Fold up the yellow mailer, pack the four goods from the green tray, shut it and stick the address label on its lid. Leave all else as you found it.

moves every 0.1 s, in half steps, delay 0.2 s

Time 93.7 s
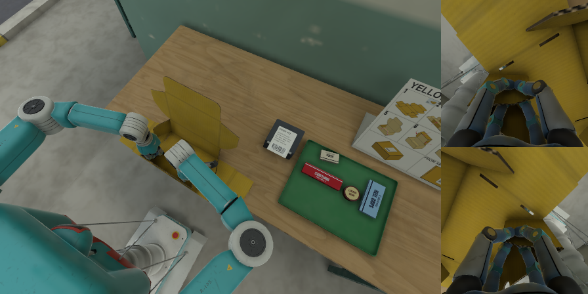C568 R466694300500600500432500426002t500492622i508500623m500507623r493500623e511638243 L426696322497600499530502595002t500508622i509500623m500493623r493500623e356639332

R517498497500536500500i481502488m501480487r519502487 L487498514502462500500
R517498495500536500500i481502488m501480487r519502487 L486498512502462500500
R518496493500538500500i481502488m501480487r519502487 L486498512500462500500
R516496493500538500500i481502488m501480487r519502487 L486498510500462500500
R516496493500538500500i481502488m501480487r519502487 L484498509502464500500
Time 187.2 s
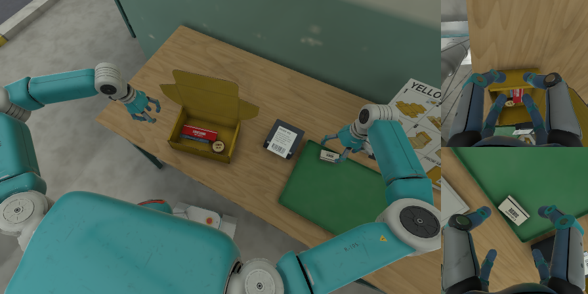C568 R600684322500600500405500530093t500447623i553500623m500553623r447500623e588617252 L427671351523597504454507588040t500526623i526500623m500473623r474500623e345618326

R501530494
R504560491
R504572491
R501566496
R498550498
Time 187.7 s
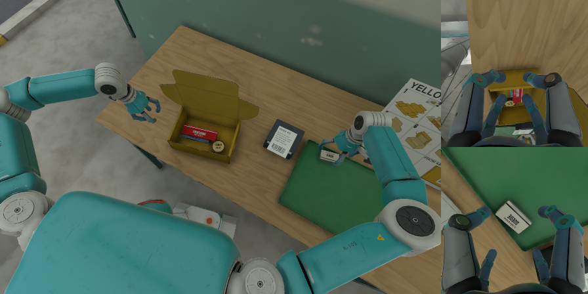C568 R601693321500600500405500530093t500447623i553500623m500553623r447500623e589620252 L427672351523597504454507588040t500526623i526500623m500473623r474500623e345618326

R500532498502502500500
R500524498
R500520500500500500500
R500512500
hold
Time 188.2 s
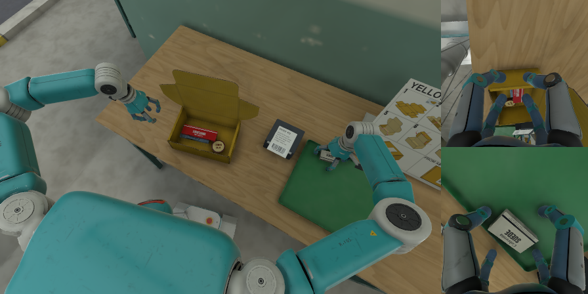C568 R601705321500600500405500530093t500447623i553500623m500553623r447500623e589626253 L427671351523597504454507588040t500526623i526500623m500473623r474500623e345618326

hold
Rt500512500i499500500m500492500
Rt500510501
Rt500503503m500497502
Rt500503503m500498502
Rm500499501
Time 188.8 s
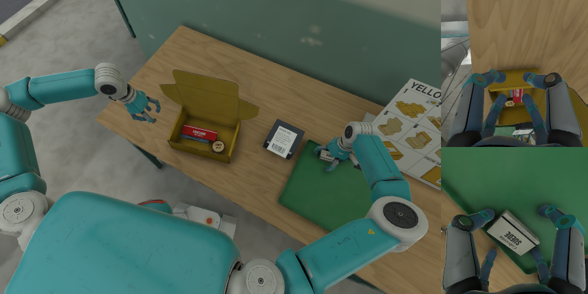C568 R601706321500600500405500530081t500455623i554500623m500549623r447500623e588627254 L427672351523597504454507588040t500526623i526500623m500473623r474500623e345618326

Rt500503502
Rt500504502m500498500
R498504498m500498501
hold
hold
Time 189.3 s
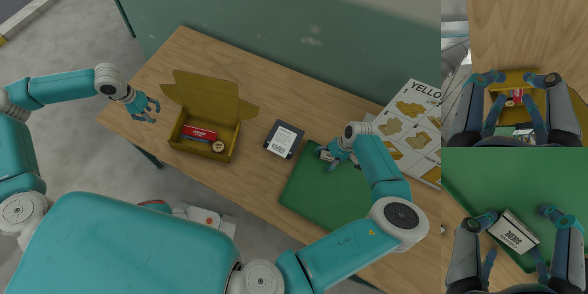C568 R601705321501600500405501530077t500457627i553500623m500547625r447500623e588627254 L427671351523597505454507588040t500526623i526500623m500473623r474500623e345618326

hold
R498502498
R498500498
R498498498
R496496497t500503501
Rt500503501
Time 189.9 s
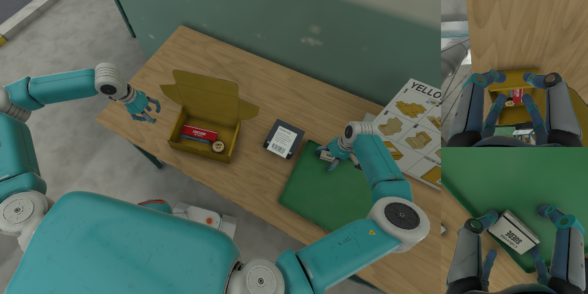C568 R601705321501600500405501530074t500458628i553500623m500546626r447500623e588626254 L427672351523597504454507588040t500526623i526500623m500473623r474500623e345618326

Rt500503501
Rt500503501
Rt500503501
Rt500503501
Rt500504501
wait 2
R498492500e499494504
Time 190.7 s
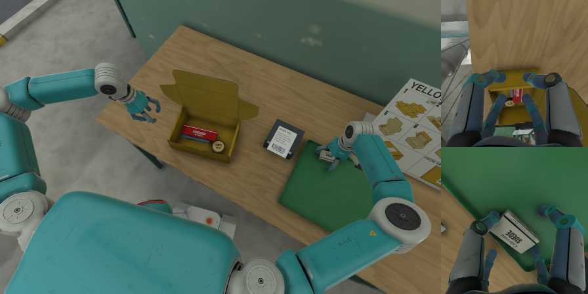C568 R601704321501600500405501530072t500460630i553500623m500546626r447500623e588626254 L427671351523597505454507588040t500526623i526500623m500473623r474500623e345618326

R498484500t500504501e500490502
R500474500e501486496
R500472498
R500482498
R500492498
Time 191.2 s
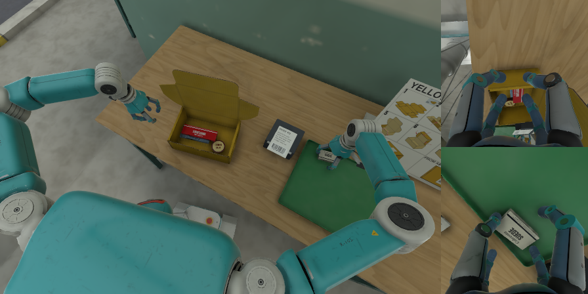C568 R601701321500600500405500530069t500464631i553500623m500546626r447500623e588624253 L427671351523597504454507588040t500526623i526500623m500473623r474500623e345618326

hold
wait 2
Rt500494499i506500500m500504500r494500500
Rt500482498i519500498m500513500r481500498
Rt500470495i530500494m500522499r469500493
Rt500470493i536500487m500523498r466500488
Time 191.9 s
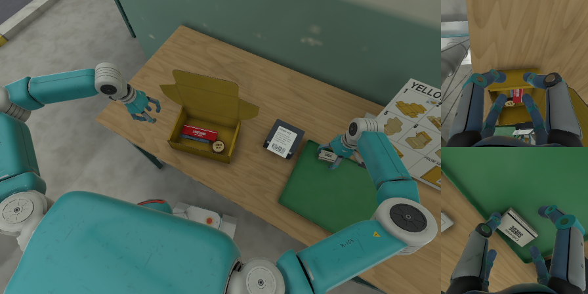C568 R601699321500600500405500530072t500461631i555500623m500547626r444500623e589623253 L427672351523597504454507588040t500526623i526500623m500473623r474500623e345618326

Rt500479493m500516497r474500488
Ri515500490r485500491
Rt500496498i506500495r493500494
hold
Rt500504500m500497500
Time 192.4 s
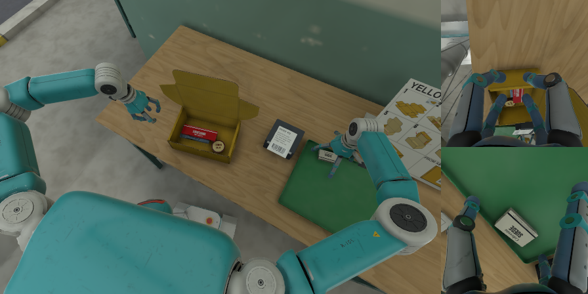C568 R601699321500600500405500530126t500428623i594500611m500572624r405500610e589623253 L427671351523597504454507588040t500526623i526500623m500473623r474500623e345618326

R498498500t500513500m500488500
R496498501
R496500501t500511500m500490500
R496500499500502500500t500507500m500490499
R496500499t500505500m500496500
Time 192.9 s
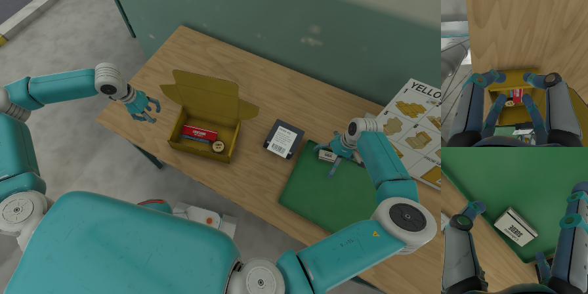C568 R600700321500600500405500530109t500439623i595500610m500561624r407500612e588623253 L427671351523597504454507588040t500526623i526500623m500473623r474500623e345618326

R496500499t500505500m500496500
R496500499t500496500m500497500
R498502500t500501501i500500499m500488500r498500498
R498504500t500502500i502500498m500498500r496500497
R498506500t500506500i502500499m500494500
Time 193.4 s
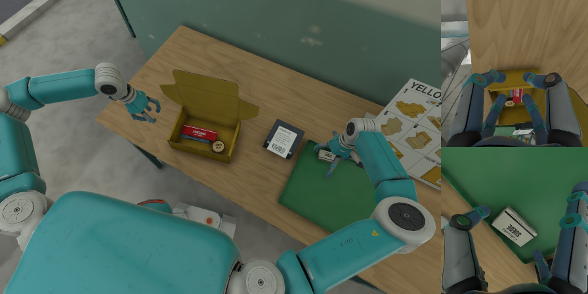C568 R599700321500600500405500531097t500444623i595500610m500554623r407500612e588624254 L427671351523597504454507588040t500526623i526500623m500473623r474500623e345618326

R498510500t500502499i502500498m500504500
R500514498i503500497
R500514498i502500498
R500512500r498500498
R498508500
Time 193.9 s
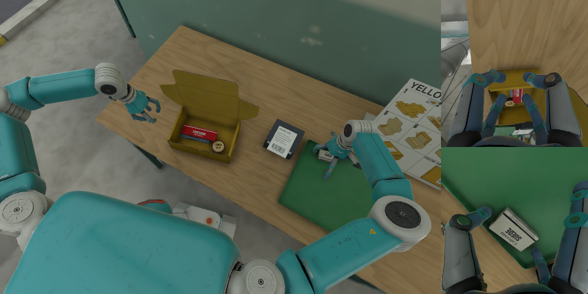C568 R599704321500600500405500531091t500447623i595500609m500551624r405500610e588625254 L427672351523597504454507588040t500526623i526500623m500473623r474500623e345618326

hold
hold
R500498498
hold
Rt500506500m500496500
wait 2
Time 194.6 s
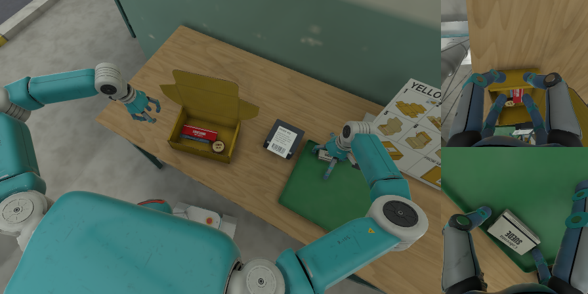C568 R599706322500600500405500531092t500447623i596500608m500552623r406500610e588626255 L427672351523597504454507588040t500526623i526500623m500473623r474500623e345618326

Rm500495500
Rm500495500
Rt500496500m500495500
Rm500495500
Rm500495500
Rm500495500r498500498
Rm500495500
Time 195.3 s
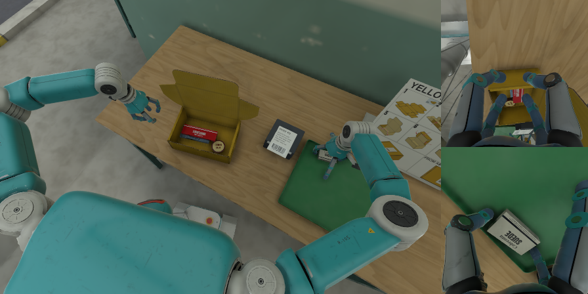C568 R599706322500600500405500531083t500450623i596500608m500546623r406500610e588626255 L427672351523597504454507588040t500526623i526500623m500473623r474500623e345618326

Rm500495500
Rm500495500
Rm500495500
Rm500495500
Rm500495500
Rm500495500
Rm500495500
Rm500495500
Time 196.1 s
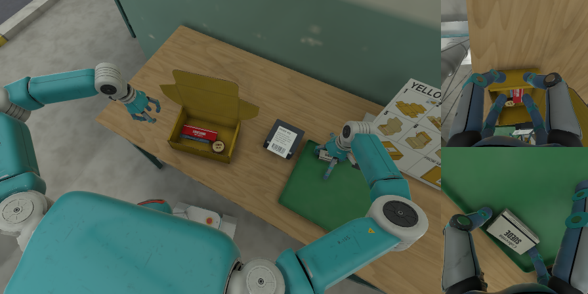C568 R599706322500600500405500531076t500449623i596500608m500538623r406500610e588626255 L427672351523597504454507588040t500526623i526500623m500473623r474500623e345618326

Rm500495500
Rm500495500
Rm500495500
Rm500495500
Rm500495500
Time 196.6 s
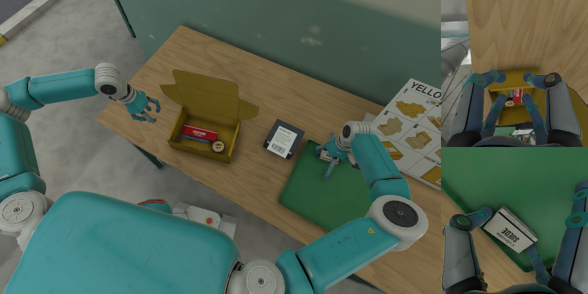C568 R599706322500600500405500531071t500449623i596500608m500533623r406500610e588626255 L427671351523597504454507588040t500526623i526500623m500473623r474500623e345618326

Rm500495500
Rt500503500m500498499
Rt500510500i498500502m500491497r499500499
Rt500516499i495500504m500484494r502500501
Rt500518498m500479492r505500504
R498496498t500516498i495500504r506500504
R498494498i495500504m500478492r504500503
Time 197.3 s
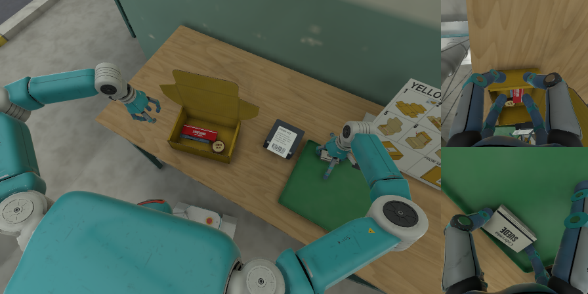C568 R599706322500600500405500531065t500451623i595500610m500530623r407500611e588626255 L427672351523597504454507588040t500526623i526500623m500473623r474500623e345618326

R500488500i495500504r502500502
R500478500i494500504
R500472500i494500504
R500472498i494500504r501500500
R500478498i494500503r502500501
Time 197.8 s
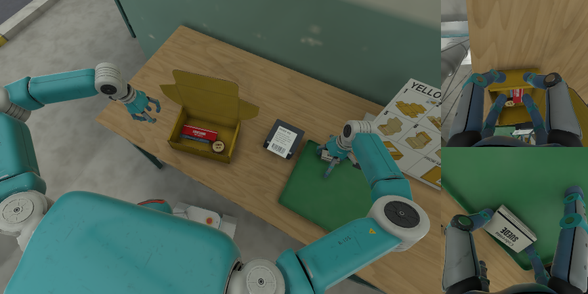C568 R599704322500600500405500531064t500452623i587500615m500529623r415500617e588625254 L427672351523597504454507588040t500526623i526500623m500473623r474500623e345618326

R498488498i494500503r503500502
R498494498r504500502
Ri495500502
hold
R490476500500506500500r503500501
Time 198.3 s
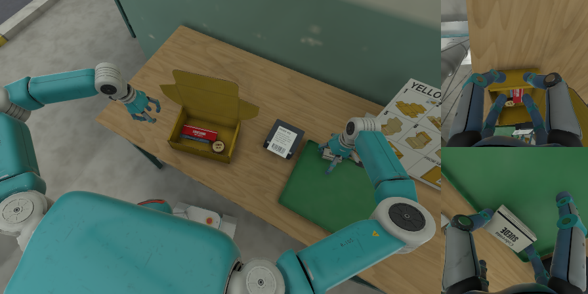C568 R599700321500600500405500531064t500452623i579500620m500529623r417500619e588624253 L427672351523597504454507588040t500526623i526500623m500473623r474500623e345618326

R473436501500516500500
R459414501500522500500r504500502e500456488
R453420500500526500500e498456489
R449440501500530500500
R445462502500532500500
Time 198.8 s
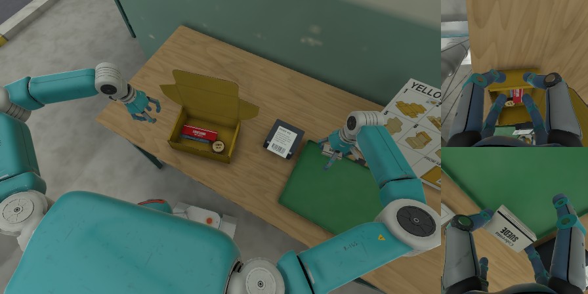C568 R594689322500600500409500541064t500452623i575500621m500529623r422500621e589618252 L427672351523597504454507588040t500526623i526500623m500473623r474500623e345618326

R441478501500534502500
R438486503500536502500
R436490503500536502500
R436490503500536500500
R438490503498536500500
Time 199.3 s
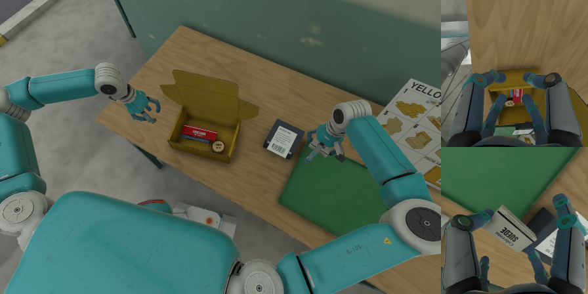C568 R579680323500600500425500567064t500452623i575500621m500529623r424500622e588613252 L427671351523597504454507588040t500526623i526500623m500473623r474500623e345618326

R438490503498536502500e488488520
R436490503500536502500
R437490501500536500500
R437490501500536500500
R438490503500536500500
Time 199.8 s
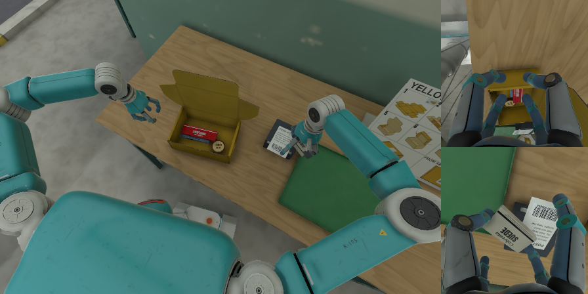C568 R562678324500600500452500588064t500452623i575500621m500529623r424500622e585610257 L427671351523597504454507588040t500526623i526500623m500473623r474500623e345618326

R438490503500536502500
R438490503500536502500
R436490503500536500500
R434490504500536500500e473488534
R431492508500532500500e471488535
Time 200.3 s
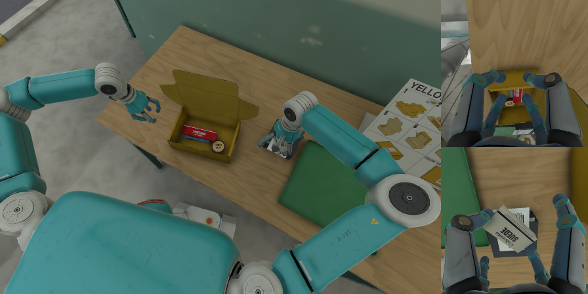C568 R545676325500600500484500599064t500452623i575500621m500529623r424500622e581609264 L427672351523597504454507588040t500526623i526500623m500473623r474500623e345618326

R424496513500526500500e463494544
R417498521500520500500
R409500528500514500500
R405502531500510502500
R402502533502508502500
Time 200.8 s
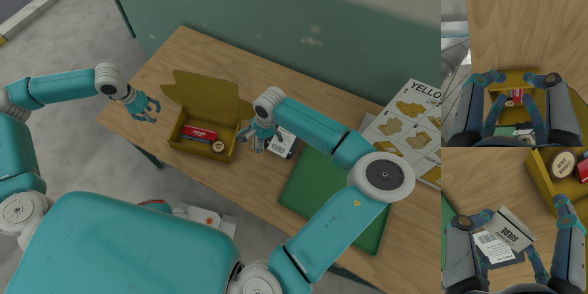C568 R525675329500600500512500599064t500452623i575500621m500529623r424500622e571607276 L427672351522597505454507588040t500526623i526500623m500473623r474500623e345618326

R402502533502508500500e423504555
R402502533500508500500e415502551
R402504533500508500500
R402502533502508500500
R409508530502508500500
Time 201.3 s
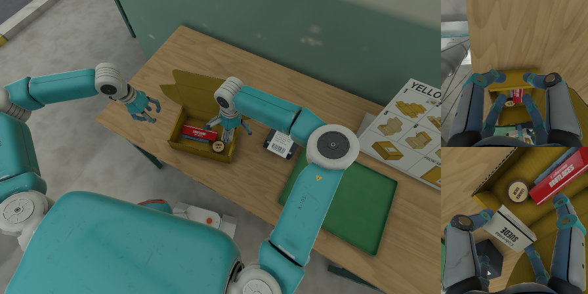C568 R498676339500600500520500598064t500452623i575500621m500529623r424500622e551609291 L427672351522597504454507588040t500526623i526500623m500473623r474500623e345618326

R420520526500508500500
R441540520
R468566510502502500500
R489574504e482540507
R498562500e491534504
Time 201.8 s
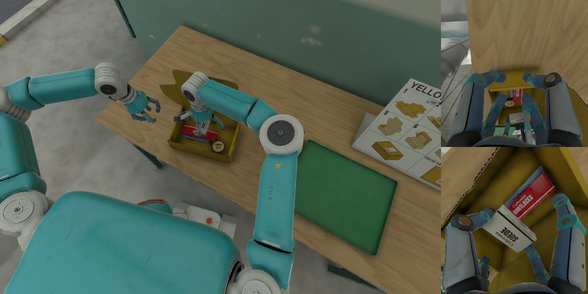C568 R476682347500600499527501596064t500452623i575500621m500529623r424500622e529615300 L427672351523597505453507588040t500526623i526500623m500473623r474500623e345618326

R498544500e496526501
R498530498e496518501
R500516498
hold
hold
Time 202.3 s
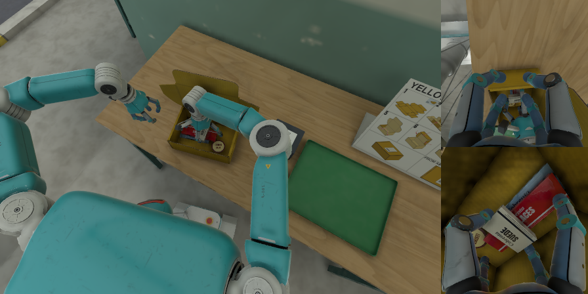C568 R474698347500600500527500596064t500452623i575500621m500529623r424500622e526624301 L427672351523597504454507588040t500526623i526500623m500473623r474500623e345618326

hold
Rt500508500m500489497
R499496496t500501500m500499500
R499496494t500498500m500501500
R499496494t500497500m500503500
R499496496t500496500m500503500
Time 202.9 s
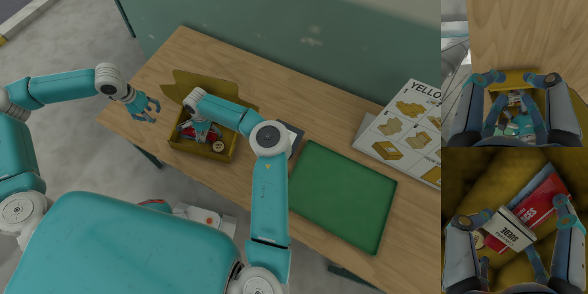C568 R474699347500600500527500596066t500451623i575500621m500530623r424500622e526624301 L427672351523597504454507588040t500526623i526500623m500473623r474500623e345618326

R499498496t500493500i506500497m500512500r494500497
R499498494i511500494m500517500r488500493
R499498494t500498500i515500491
R499496494t500503500i512500493r489500493
R497496493t500506500i508500495r490500493
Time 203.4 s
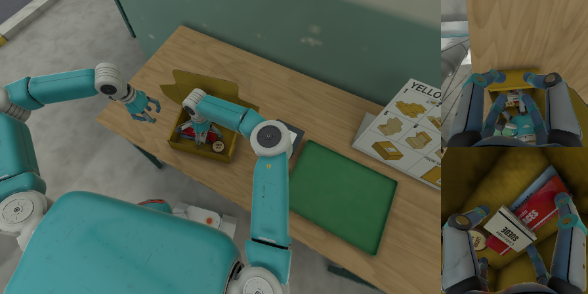C568 R474699346500600500527500596083t500444623i580500619m500540624r420500620e527624301 L427672351523597504454507588040t500526623i526500623m500473623r474500623e345618326

Rt500506500i506500495r491500494
R498496498i505500496r494500495
R500488498m500501500
R500476498r498500498
R498456498r498500498
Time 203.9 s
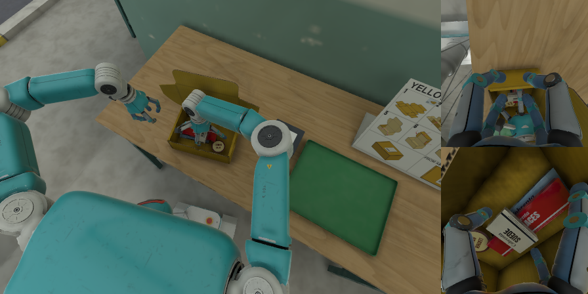C568 R474699345500600500527500596086t500449623i593500611m500549623r405500610e527624301 L427672351523597504454507588040t500526623i526500623m500473623r474500623e345618326

R498434498
R500414498
R501410496e505450493
R499440496r498500498e499464496
R498476498
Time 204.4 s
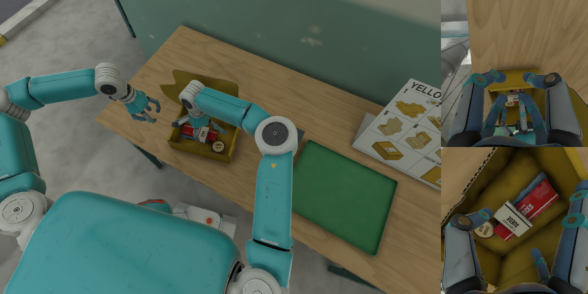C568 R474685345500600501527499596086t500450623i596500609m500549623r407500611e528616300 L427672351523597504454507588040t500526623i526500623m500473623r474500623e345618326

R500496500
Rr498500498
R503498496500498500500
R521492488502488502500r498500498
R539488479503474505500r498500498
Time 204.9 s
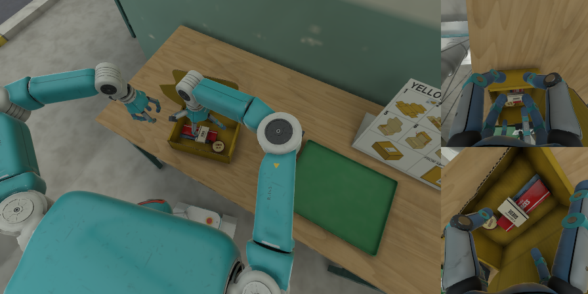C568 R474678345500600500527500596086t500450623i596500609m500549623r408500612e528612299 L427672351523597504454507588040t500526623i526500623m500473623r474500623e345618326

R549486475503468505500
R549486475504468503500
R547486476504468503500
R547486476503466505500r496500497
R549486477503466505500e556492472
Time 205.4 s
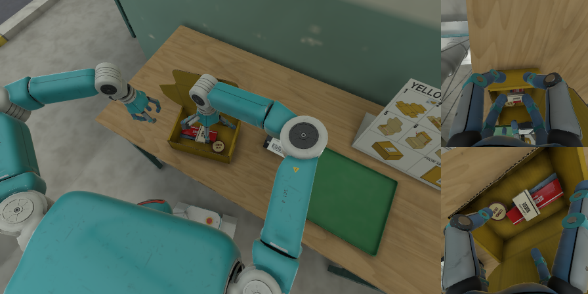C568 R483675340497600502505498600086t500450623i596500609m500549623r410500614e542610296 L427672351523597504454507588040t500526623i526500623m500473623r474500623e345618326

R549486475504468503500e552488469
R547484474504468503500r497500497
R547484474504468503500r497500497
R547486476503468505500r497500497
R547486476503468505500r498500498
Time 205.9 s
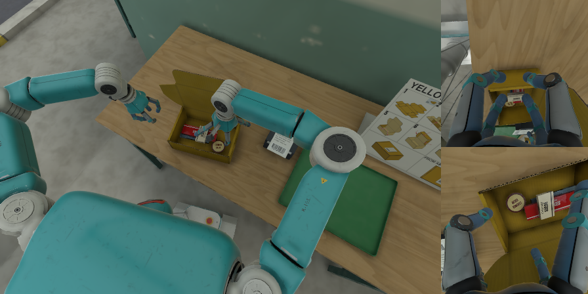C568 R496672334492600504474494596086t500450623i596500609m500549623r407500611e557608288 L427672351523597504454507588040t500526623i526500623m500473623r474500623e345618326

R549486477504468503500
R545488476504470503500
R527492485502482502500r498500498
R509496494500494500500r498500498
Rr498500498
